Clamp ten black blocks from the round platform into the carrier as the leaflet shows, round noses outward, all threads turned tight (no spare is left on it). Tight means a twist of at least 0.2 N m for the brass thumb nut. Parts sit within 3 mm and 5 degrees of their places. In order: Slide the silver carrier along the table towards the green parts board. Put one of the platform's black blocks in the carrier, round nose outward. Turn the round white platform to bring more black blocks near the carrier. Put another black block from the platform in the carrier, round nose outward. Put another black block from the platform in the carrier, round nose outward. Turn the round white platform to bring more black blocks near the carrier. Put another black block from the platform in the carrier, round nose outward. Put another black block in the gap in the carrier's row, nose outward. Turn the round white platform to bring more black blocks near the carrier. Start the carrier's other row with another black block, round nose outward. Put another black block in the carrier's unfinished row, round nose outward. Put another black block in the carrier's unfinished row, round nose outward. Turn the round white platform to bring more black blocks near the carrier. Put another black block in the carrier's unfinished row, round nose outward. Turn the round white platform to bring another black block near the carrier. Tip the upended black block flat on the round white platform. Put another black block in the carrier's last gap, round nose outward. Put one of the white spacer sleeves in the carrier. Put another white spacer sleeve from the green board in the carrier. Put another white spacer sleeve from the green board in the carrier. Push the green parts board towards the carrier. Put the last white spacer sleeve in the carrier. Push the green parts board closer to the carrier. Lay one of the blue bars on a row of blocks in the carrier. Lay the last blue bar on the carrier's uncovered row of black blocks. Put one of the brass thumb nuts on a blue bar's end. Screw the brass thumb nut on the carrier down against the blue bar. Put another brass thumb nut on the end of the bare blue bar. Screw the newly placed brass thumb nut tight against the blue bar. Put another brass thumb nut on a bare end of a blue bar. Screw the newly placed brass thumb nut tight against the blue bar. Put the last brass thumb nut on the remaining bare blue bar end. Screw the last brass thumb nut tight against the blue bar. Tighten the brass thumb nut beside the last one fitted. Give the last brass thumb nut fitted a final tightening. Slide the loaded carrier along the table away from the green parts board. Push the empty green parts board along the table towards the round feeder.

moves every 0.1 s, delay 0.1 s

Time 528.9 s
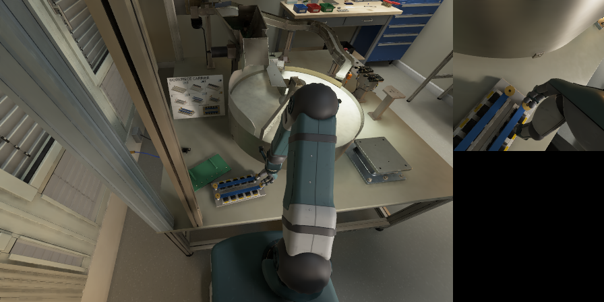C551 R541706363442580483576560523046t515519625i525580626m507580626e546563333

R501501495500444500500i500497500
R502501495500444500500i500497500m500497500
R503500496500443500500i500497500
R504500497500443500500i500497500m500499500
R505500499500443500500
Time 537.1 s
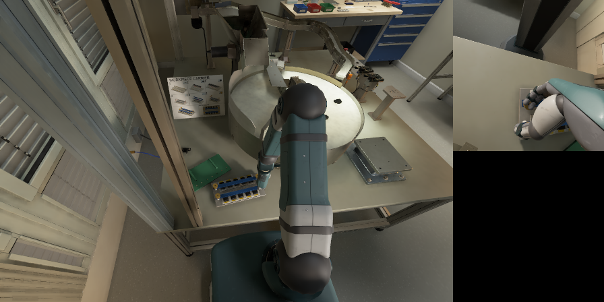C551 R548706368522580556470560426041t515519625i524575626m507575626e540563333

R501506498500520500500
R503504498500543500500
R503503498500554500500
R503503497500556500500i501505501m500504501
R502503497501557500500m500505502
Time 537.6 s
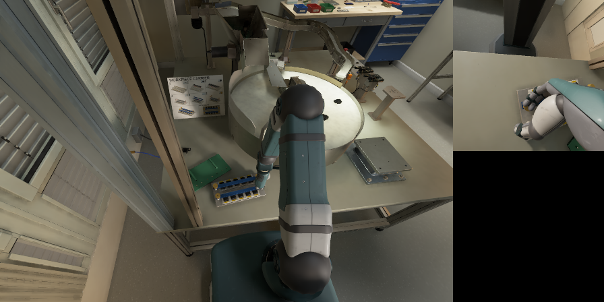C551 R549707366542580543444560443037t515519625i523571625m506572624e540565335

R502504496501558500500i502506501
R501504496500559500500m500505502
R500504496500559500500i502507501m500506502
R500504496500559500500
R499504496500559500500
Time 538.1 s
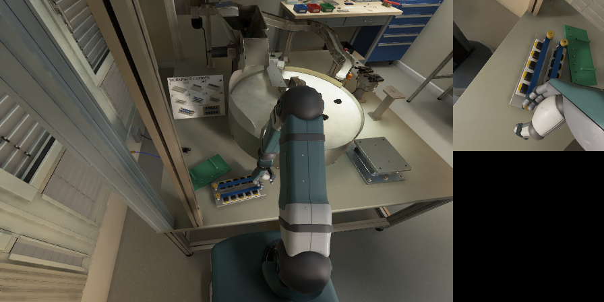C551 R549707362558580486422560519038t515519625i524572625m507572625e541566335

R498505497500560500500i501508500m499506502
R498505498500560500500
R497505499500560500500m499507502
R497504500499559500500i501508501
R497504501499559500500i501509501
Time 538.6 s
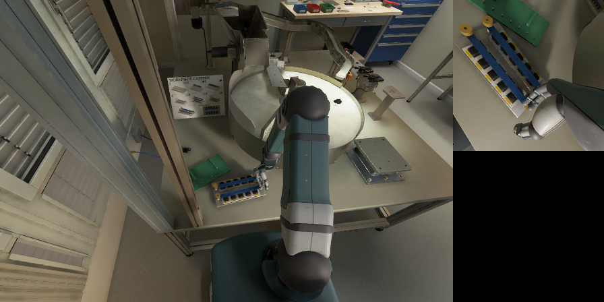C551 R546707359516580443479560577039t515519625i524573625m507573625e545566336

R498504501499559500500m499508502
R498504502500559500500i500509501
R498505503499559500500
R499504503499558500500i500510501m499509502
R500504503499557500500
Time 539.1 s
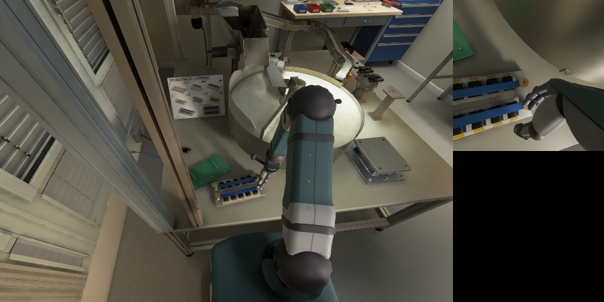C551 R542707361458580458556560557039t515519625i524573625m506573625e547565335

R500504503499556500500
R501504503499556500500m499510502
R502505503499556500500i501511501
R502505503499556500500
R503505502499555500500i502511502m500511503
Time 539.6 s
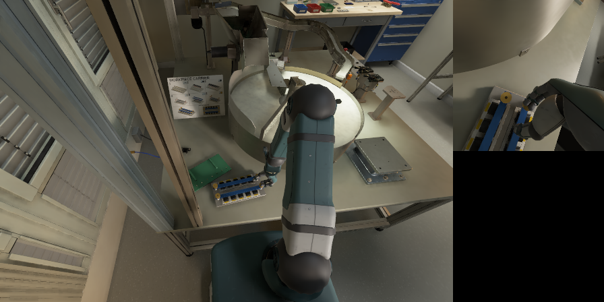C551 R541707366441580513578560483039t515519625i523573625m506573625e546564334

R503505502500551500500
R502505501500533500500
Ri503512501
hold
R500505501500501500500m501511502
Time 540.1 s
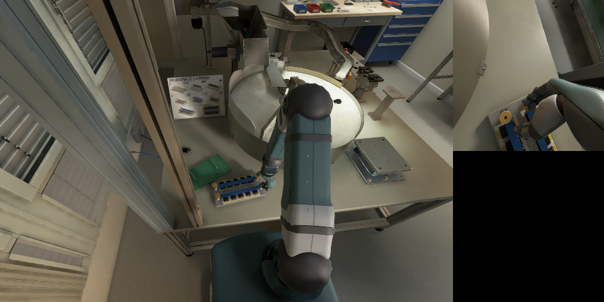C551 R543707368462580547550560438039t515519625i523573626m506574625e544563334

Ri504513500
hold
R500501501
R500498502500497500500
R500499500500479500500
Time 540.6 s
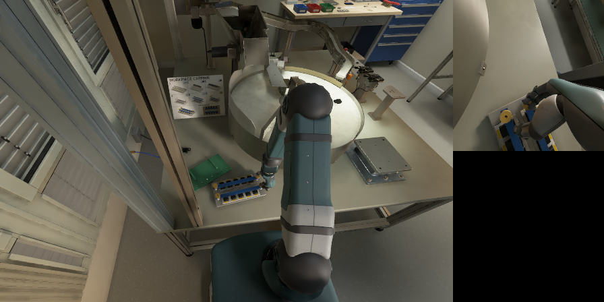C551 R543707368462580547550560438043t515519625i525577625m506577626e544563333

R499500498501460500500
R498501497501449500500i501506500m500504500
R498501498500447500500i500504500m500502500
R498502498500446500500i500502501m500500499
R498502497500446500500i500500501m500498500
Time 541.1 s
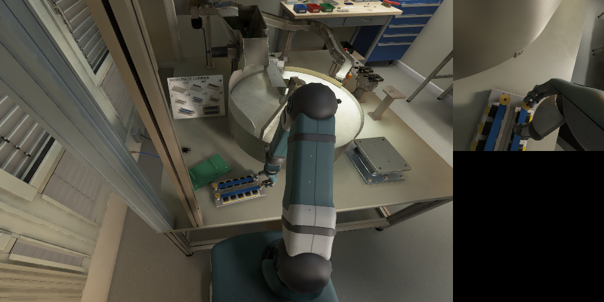C551 R541706365440580506579560491048t515519625i525582626m506581627e546563333

R499502496501445500500i500498501m500497500
R500502495500444500500i500498500m500495499
R501502495500444500500i499497500m500495499
R502502495500444500500i499497499
R503501496500443500500i499497499
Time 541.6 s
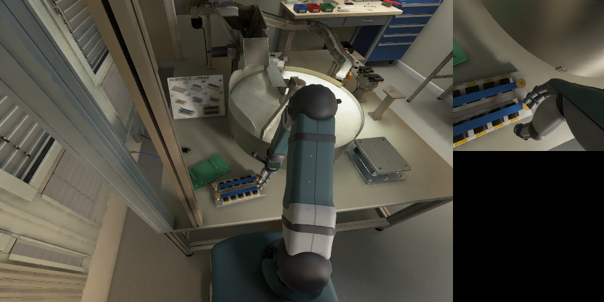C551 R542706361463580453550560563043t515519625i524578626m506576626e547564334

R503500497500443500500
R504500499500443500500i500498500
R505500499500442500500i500499500
R505500500500442500500
R505500501500442500500
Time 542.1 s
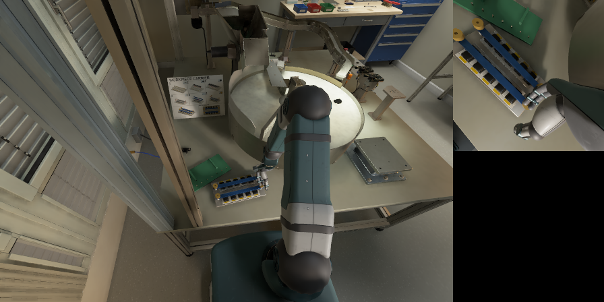C551 R546706359523580444470560574041t515519625i524574625m506575625e544565335

R505500502500442500500
R504500503500442500500
R503500504500442500500
R503500504500442500500
R502500504500443500500
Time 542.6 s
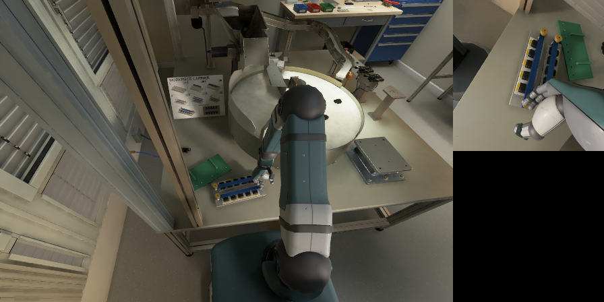C551 R550706363560580493421560510041t515519625i524574625m506575625e541565335

R501500505500444500500
R499500505500444500500
R498500505500444500500
R497500504500445500500
R497501503500449500500
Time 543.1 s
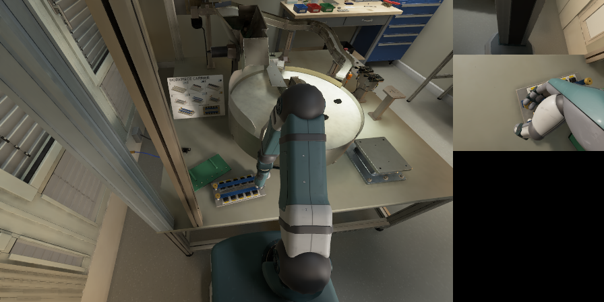C551 R549706367537580548451560437041t515519625i524574625m506575625e540564334

R498504501500468500500
R500507499500492500500
R501506498500520500500
R503504498500542500500
R503504498500554500500i501504501m500504501
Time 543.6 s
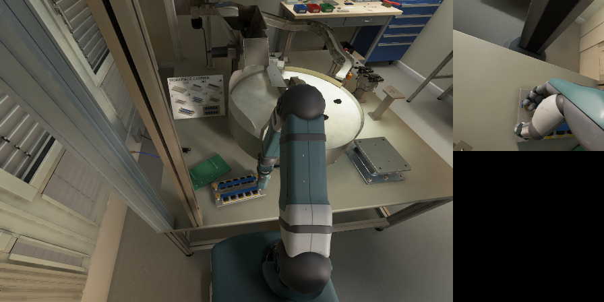C551 R548708367528580553463560429037t515519625i523571625m506571624e540564335

R503504497500557500500i501505501m500505501
R502504497501557500500
R502504497501557500500i501506501m500506502
R501504496500558500500i501507501m500506502
R500504496500559500500m500506502
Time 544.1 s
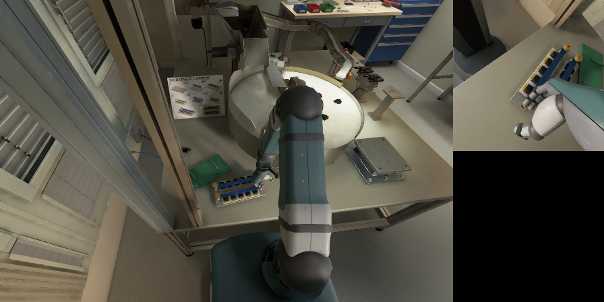C551 R550708363560580505420560494038t515519625i524572625m507572624e540566336

R500504497501559500500i501507501m500506502
R499504497500560500500m500507502
R498505498500560500500i501508501
R498505498500560500500
R498505499500560500500m499507503
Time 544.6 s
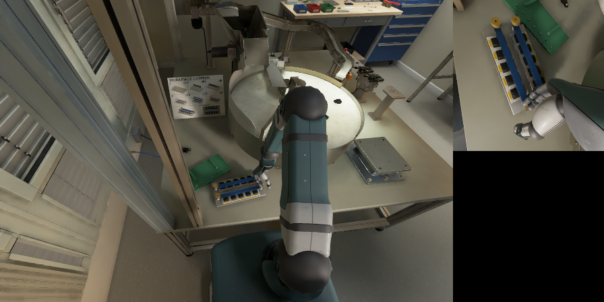C551 R547707360533580450456560567038t515519625i524572625m507573624e543566336

R497505500500559500500i500509501
R497505501499559500500
R498505501499559500500i500510501m499508503
R498505502499559500500
R498504502499559500500i501511501m499509502
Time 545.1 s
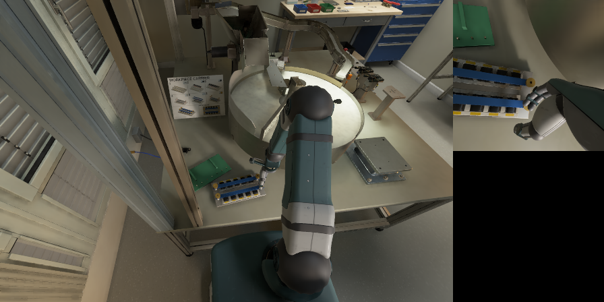C551 R543708360473580447536559572038t515519625i524572625m507572625e546566335

R499504502499558500500m499510502
R500505503499557500500i501512501m499510502
R501505503499557500500m499511502
R501505503499556500500
R502505503499556500500i502513501m499512502
